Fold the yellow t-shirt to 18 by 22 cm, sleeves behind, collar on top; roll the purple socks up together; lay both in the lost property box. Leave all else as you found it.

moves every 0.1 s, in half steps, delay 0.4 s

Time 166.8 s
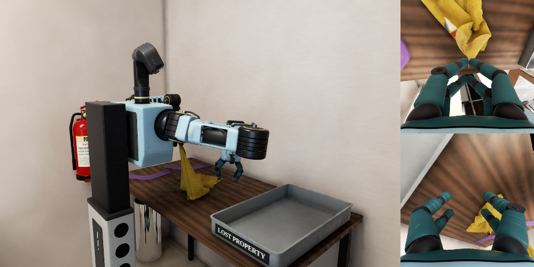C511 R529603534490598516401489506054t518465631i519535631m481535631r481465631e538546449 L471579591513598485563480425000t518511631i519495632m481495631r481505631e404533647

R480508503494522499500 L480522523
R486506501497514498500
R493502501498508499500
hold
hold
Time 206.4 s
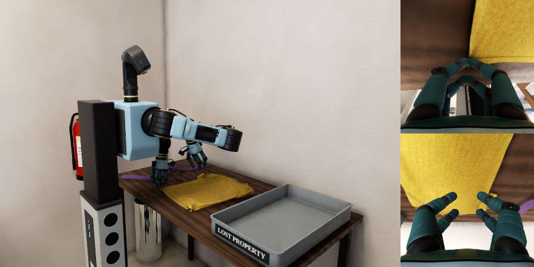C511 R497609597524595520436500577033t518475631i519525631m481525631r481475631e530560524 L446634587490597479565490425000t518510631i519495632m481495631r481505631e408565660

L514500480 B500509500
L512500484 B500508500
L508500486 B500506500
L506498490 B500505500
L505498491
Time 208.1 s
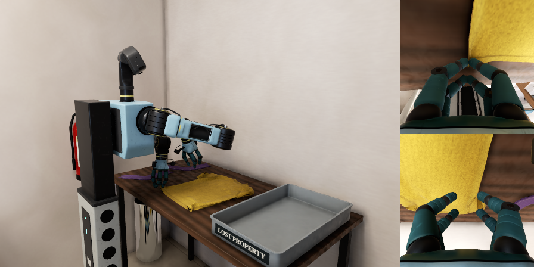C511 R491610605524595520436500577033t518475631i519525631m481525631r481475631e523560532 L446633587491597479565490425000t518510631i519495632m481495631r481505631e411568662

R517526572
R517526572502500501500
R517524572501500503500
R515524571
R511518557
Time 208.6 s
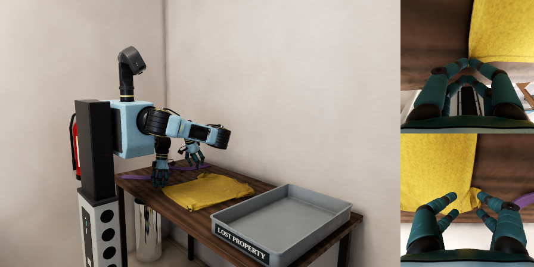C511 R495615619523596518436501577033t518475631i519525631m481525631r481475631e520561541 L446634587491597479565490425000t518510631i519495632m481495631r481505631e411568662

R509514542
hold
R502502508500500500500
hold
hold
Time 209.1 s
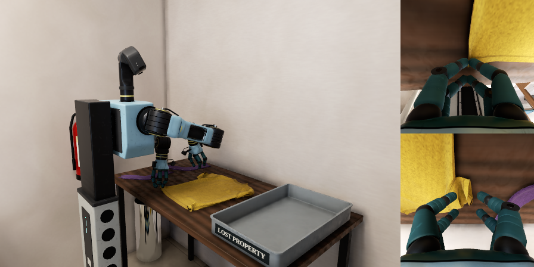C511 R498620634521596517436500577033t518475631i519525631m481525631r481475631e513563552 L446634587491597479565490425000t518510631i519495632m481495631r481505631e411568662

hold
R504498505503500499500
R515500511504500498500t500504500i500494499m500493499r500506499
R525502521505500496500t500503500i500498500m500497500r500502500
R533506528506500494500t500505499i500491498m500491498r500509498
R535512531506500494500t501500500i500501500m500500501r500499500
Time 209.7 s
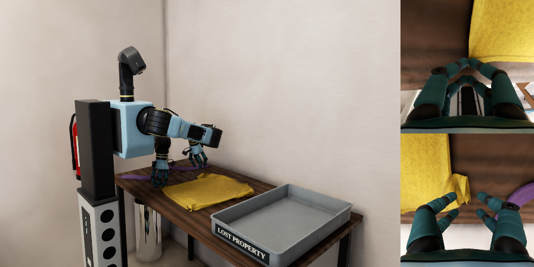C511 R499621636521596517436500577033t518475631i519525631m481525631r481475631e512563554 L446633587491597479565490425000t518510631i519495632m481495631r481505631e411568662

R536518530507500492500i500501501r500499501
R533526528508500491500t500499501m500503501
R528534523508500491500i500502501r500498501
R521542516507500492500
R513546510
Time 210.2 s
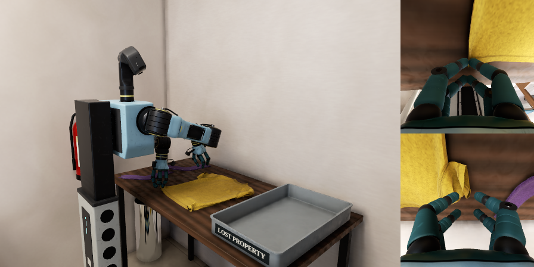C511 R504622641524595520436500577024t518479630i519519630m481519630r481481630e510563556 L446634587491597479565490425000t518510631i519495632m481495631r481505631e411568662

R505540503
R500530500
R499516497
R499506497
hold
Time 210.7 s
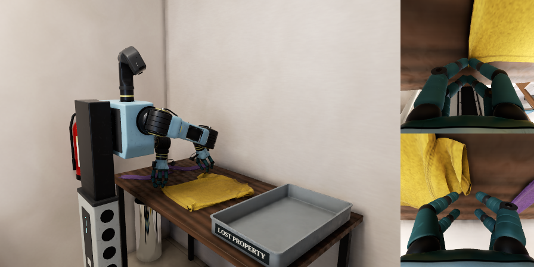C511 R510630646528593524436500577028t518478631i519522631m481522631r481478631e507565558 L446633587491597479565490425000t518510631i519495632m481495631r481505631e411568662

hold
R499500497
R499502497
R498506495
R498508495e500498500
R497510494
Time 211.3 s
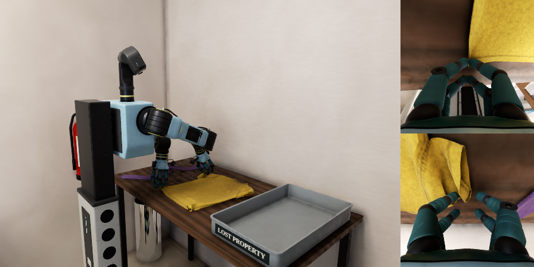C511 R510634646529593524436500577028t518478631i519522631m481522631r481478631e505567559 L446633587491597479565490425000t518510631i519495632m481495631r481505631e411568662

R497510494
R497510494
R498506495
hold
hold
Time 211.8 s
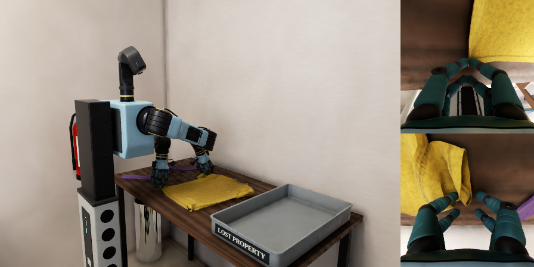C511 R510636646529593524436500577028t518478631i519522631m481522631r481478631e506567558 L446633587491597479565490425000t518510631i519495632m481495631r481505631e411568662

Rt501499500
hold
R499498497t501498500
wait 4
R498500499
Rt500504500i500495500m500495500r500505500
hold
Ri500495500m500495500r500505500
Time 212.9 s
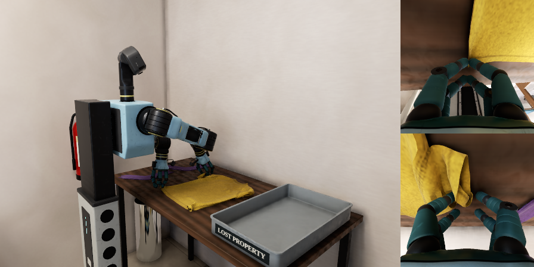C511 R510637645529593524436500577029t519477631i519522631m481522631r481478631e506568558 L446633587491597479565490425000t518510631i519495632m481495631r481505631e411568662

Rt500504500i500495500m500495500r500505500
Rt500504500i500495500m500495500r500505500
Rt500504500i500495500m500495500r500505500
Rt500504500i500495500m500495500r500505500
Rt500504500i500495500m500495500r500505500
Rt500504500i500495500m500495500r500505500
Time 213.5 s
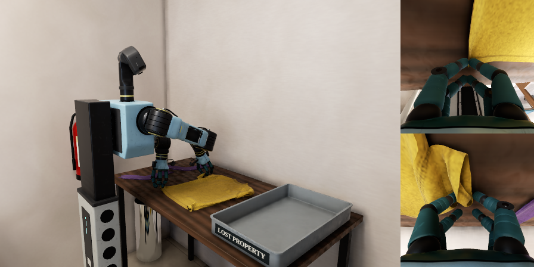C511 R510637645529593524436500577018t519482631i519516631m481516631r481484631e506568558 L446633587491597479565490425000t518510631i519495632m481495631r481505631e411568662

Rt500504500i500495500m500495500r500505500
Rt500504500i500494500m500495500r500505500
Rt500504500i500494500m500495500r500505500
Rt500505500i500494499m500495500r500505500
Rt500505500i500493499m500494499r500506499
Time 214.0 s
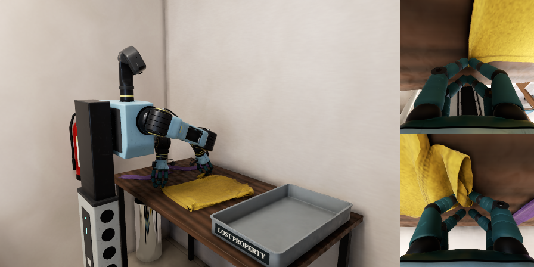C511 R510637645529593524436500577006t519487631i519510631m481509631r481491631e506568558 L446633587491597479565490425000t518510631i519495632m481495631r481505631e411568662

Rt500501500i500496499m500497499r500503499
Rt500508497i500486494m500487494r500513494
Rt500514493i500477487m500478488r500522488
Rt500518491i500471483m500473484r500527484
Ri500472483
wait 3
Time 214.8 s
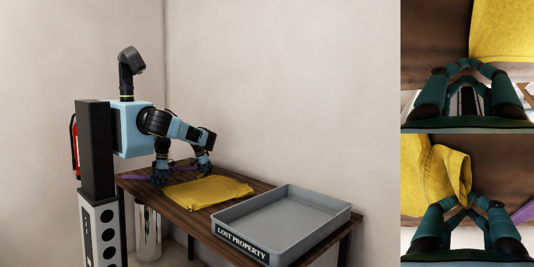C511 R510637645529593524436500577000t519490632i519506632m481505632r481495632e506568558 L446633587491597479565490425000t518510631i519495632m481495631r481505631e411568662

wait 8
R496496502
R492490509503498499500
R486480517504498500500 L498500499
R480474523506496501500
R475474527508496502500
R473478531508496502500 L496500500
R472482533508496502500 L494500503
R472486533508496502500 L491500508
R471488534508498502500 L487500515
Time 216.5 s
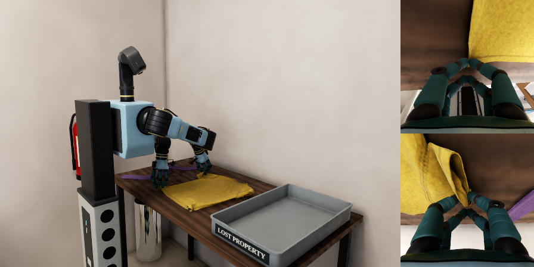C511 R508634648528592526435498576000t519490632i519506632m481505632r481495632e505567559 L446634587491597479565490425000t518510631i519495632m481495631r481505631e411568662

R470490533508498502500 L482498520
R470492533508498502500 L476498526
R470492533508496502500 L472500530
R472494533 L470500533
R474494529506498501500 L469500535500500500500
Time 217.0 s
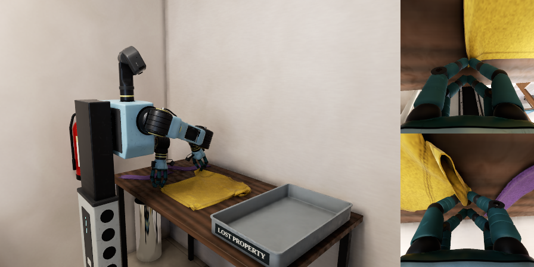C511 R502630655526591532433493574000t519490632i519506632m481505632r481495632e501566563 L445634588491597479565490425000t518510631i519495632m481495631r481505631e409568663

R475496527507498499500 L469500535
R476496526507498499500 L470500533
R477496524506496501500 L470500533
R478496522 L470500533
R483496518504498500500 L475500527
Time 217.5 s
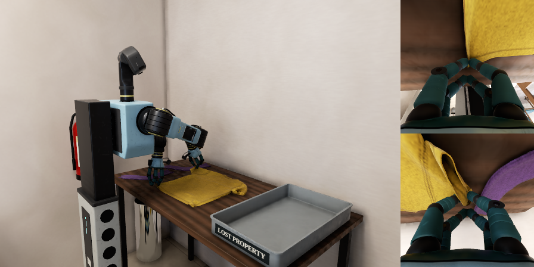C511 R496629663523590536432488572000t519490632i519506632m481505632r481495632e495566568 L439634595491597479565490425000t518510631i519495632m481495631r481505631e400565668

R487498511 L482498520
L491498508
R498498499502500501500
R499498497
hold
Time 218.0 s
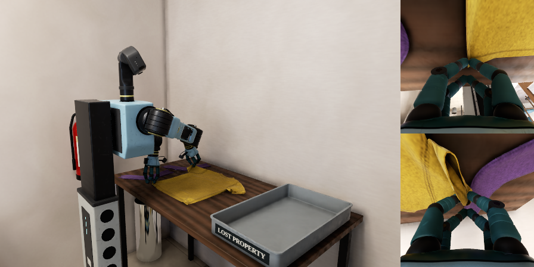C511 R491629669522589540431485571000t519490632i519506632m481505632r481495632e489565572 L432634603491597479565489425000t518510631i519495632m481495631r481505631e389562671

hold
hold
hold
hold
hold
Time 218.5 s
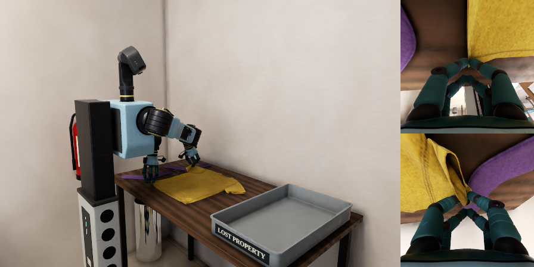C511 R490629670522588541431484570000t519490632i519506632m481505632r481495632e488565572 L431634604491597479565490425000t518510631i519495632m481495631r481505631e387561671

hold
R501490494 L500496496502500501500
R504480489 L503492495503500502500
R510470483501500503500 L505486491507502504500
R516464479 L507482488509502505500
R518462476500498504500e541484480 L511480485510502506500
R520460472500498504500 L512480484510502506500
R521462471500498504500 L512482484510502506500
R522466469502498505500 L511482481510502506500
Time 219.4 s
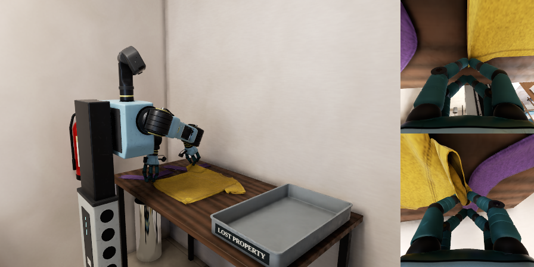C511 R491625668521589541431484570000t519490632i519506632m481505632r481495632e491565571 L432632604489598481565492425000t518510631i519495632m481495631r481505631e389561671

R525468468502498505500 L512484479508502507500
R526470466502498505500 L515484478509502505500
R527474465502498505500 L515486478509502505500
R528478463502498505500 L515488478509502505500
R529482461502498505500 L515490478509502505500
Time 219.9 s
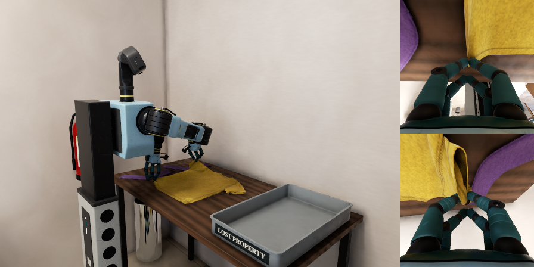C511 R495618663518589542430481569000t519490632i519506632m481505632r481495632e500562566 L434628601485598489564501423000t518510631i519495632m481495631r481505631e399562669

R530486459502498505500 L517492478509502505500
R532490460502498505500 L517494478509502505500
R532492460502498505500 L516496477509502505500
R532494460502498505500 L516496477509502505500
R530496459502498505500 L516498477507502504500
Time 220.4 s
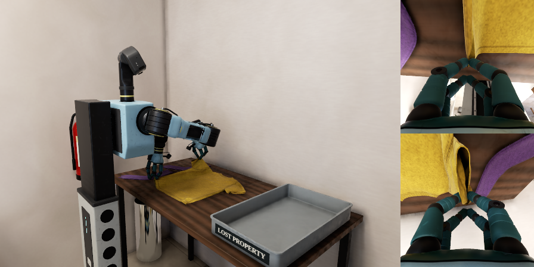C511 R502613656514589543430478568000t519490632i519506632m481505632r481495632e509562557 L437625597480598495563509423000t518510631i519495632m481495631r481505631e409562666

R530500459502498505500 L516500477507502504500
R530504459502498505500 L516502477507502504500
R529508461502498505500 L516504477509502505500
R531512462503498506500 L515506478509502505500
R528516463e515502458 L515508478509500505500
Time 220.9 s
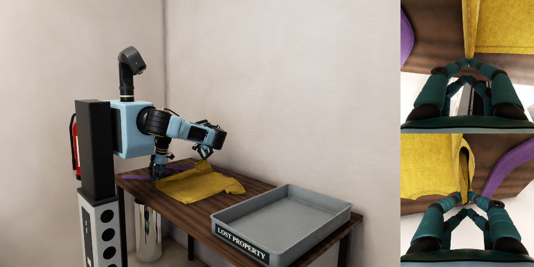C511 R509611647509589545430474567000t519490632i519506632m481505632r481495632e516563548 L441625592476597501561516422000t518510631i519495632m481495631r481505631e419563660

R528518463502498505500 L515510478507500504500
R527520465502498505500 L514512480507502504500
R526524466502498505500 L513512482510502503500
R525528468502498505500 L511514481510502503500
R522530469502498505500 L510516483509502505500
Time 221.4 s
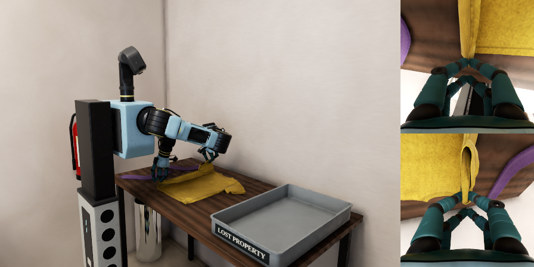C511 R516614639505588547431470565000t519490632i519506632m481505632r481495632e520564538 L445626588472596508559523423000t518510631i519495632m481495631r481505631e428565653

R520534472503498506500 L509518484509502505500
R518536476503498506500 L511518485509502505500
R516540479503498506500 L510518487509502505500
R515540481502498504500 L507518488509502505500
R513542482502498504500 L506518490509502505500
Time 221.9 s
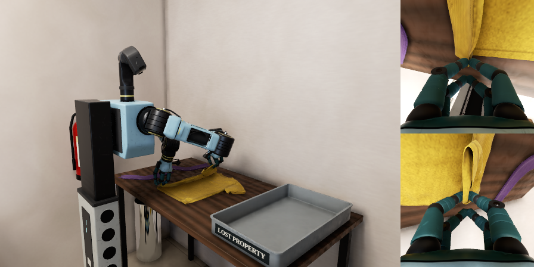C511 R522620632500588548431466564000t519490632i519506632m481505632r481495632e522566530 L448629584469594515557531424000t518510631i519495632m481495631r481505631e434566646

R512540484502498504500 L503514490510502503500
R509534484 L502510492508500502500
R507522488 L501506494505500503500
R502512492 L501504498
R499504497500500500500
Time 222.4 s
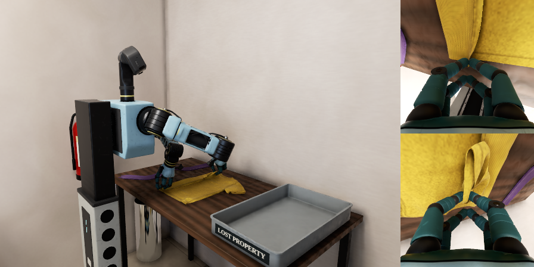C511 R525629628496587550432461562000t519490632i519506632m481505632r481495632e521569525 L450633582465591521555539426000t519510631i519495632m481495631r481505631e438568638

R498500499
hold
hold
hold
hold
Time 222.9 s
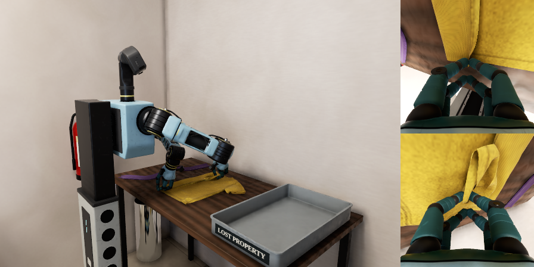C511 R527633626495586550432460561000t519490632i519506632m481505632r481495632e520571524 L451635581463590524554542427000t518510631i519495632m481495631r481505631e439569635

R496498502
R495498504 L496500502
hold
hold
hold
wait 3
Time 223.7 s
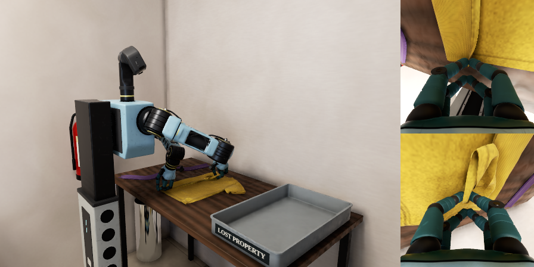C511 R527633627494586550432460561000t519490631i519506632m481505632r481495632e520571524 L451635581463590524554542427000t519510631i519495632m481495631r481505631e439569635

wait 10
Lt500483492m500524486
R498496499t500511494i500481489m500483490r500517490 L498498499t500489495i500518489m500516491r500484490
Rt500500498i500499496m500500497r500500497 L498496499t500500498i500500496m500499497r500501497
R499496497t500492499i500511498m500512499r500488499 L499496497t500508500i500487499m500488500r500513500
Rt500490500i500513499m500513499r500487499 Lt500510501i500486499m500487500r500513500
R499496497t500490501i500514500 L499498497t500510501i500486500
Rt500496500i500507500 Lt500504500i500493500
R498496499t500499500i500502500 L498496499t500501500i500498500m500497500r500503500
Rt500501500
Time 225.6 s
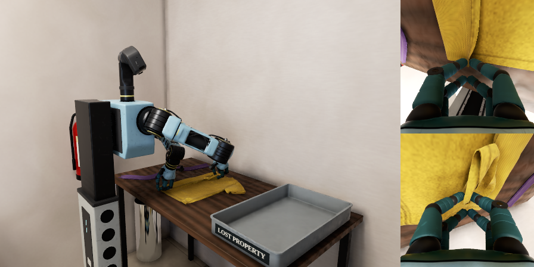C511 R527633626495586550432460561007t519487630i519510630m481510631r481490631e520571524 L451634581463590524554542427007t519513630i519490631m481490630r481510630e439569635

hold
hold
hold
R502492492t500496500i500504500m500505500r500495500 L503494495t500504500i500496500m500496500r500504500e508488493
R510484483 L508488486e516478488
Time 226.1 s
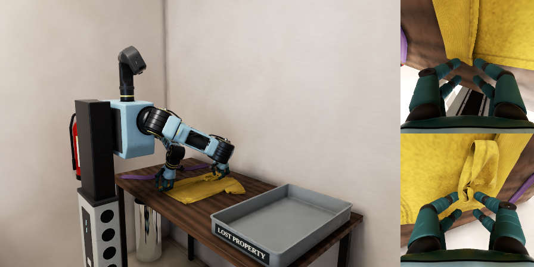C511 R527632626494586550432460561022t519481631i519519631m481518631r481481631e521571523 L451634580463590524554542427022t519519631i519481631m481481631r481519631e440568635

R522476469497502498500 L517478478498500496500t500503500e521470484
R530472459493502496500 L522474469494498494500e518474485
R533470454488504493500 L528470463488498489500
R532470452484506488500 L529472461483498486500
R533472450480508486500 L529474461479498484500
R530476451478508485500 L529476461479496484500
R526482457484506488500 L525482468485496487500
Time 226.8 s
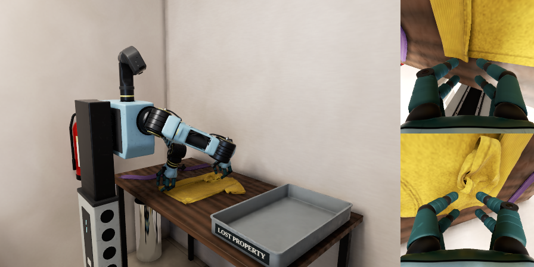C511 R531629622496587549432462562029t519477631i519523631m481523631r481477631e522569520 L454631577464591523554540426030t519523631i519477631m481477631r481523631e443564632

R518488469486504492500 L518488476489498491500
R508492482 L510494487494498494500
R502496492497502498500 L501496494
hold
hold
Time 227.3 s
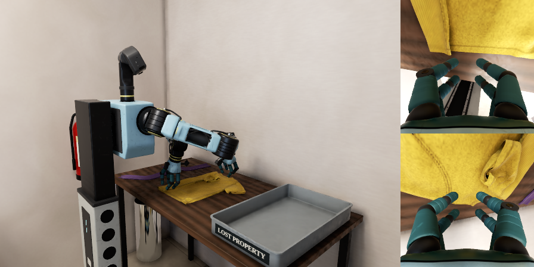C511 R539624611506592538432476570030t519477631i519523631m481523631r481477631e524564515 L461626568474596510559524423030t519523631i519477631m481477631r481523631e444562631

R497498501
B500499500
B500491500
B500479500
R500500496500500500500 B500470500
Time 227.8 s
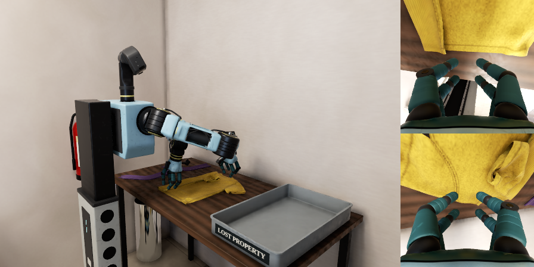C511 R540623608508593535433480571030t519477631i519523631m481523631r481477631e524563514 L463625567476597508561521423030t519523631i519477631m481477631r481523631e444562631

B500470500
L503500495 B500480500
hold
hold
hold
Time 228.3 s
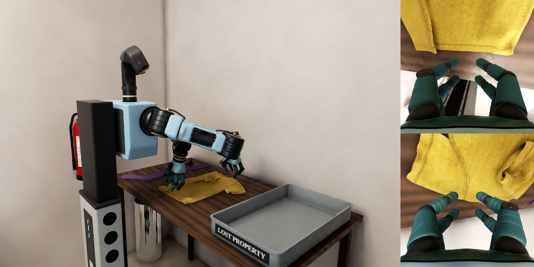C511 R546623602508594534433480571030t519477631i519523631m481523631r481477631e529563508 L468625560476597508561521423030t519523631i519477631m481477631r481523631e449562625

R498498499
hold
hold
hold
hold
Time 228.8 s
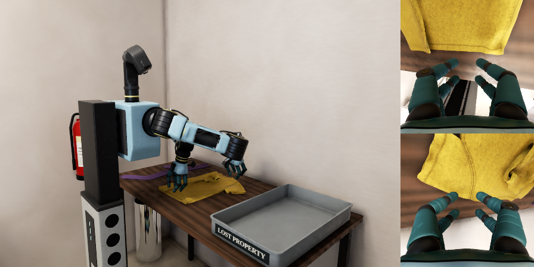C511 R547623600509594534433480571030t519477631i519523631m481523631r481477631e532563505 L470625558477597507561520423030t519523631i519477631m481477631r481523631e452562622

hold
hold
hold
R504504489497502498500 L504504493497500498500
R510508478494502494500 L510508487494498494500
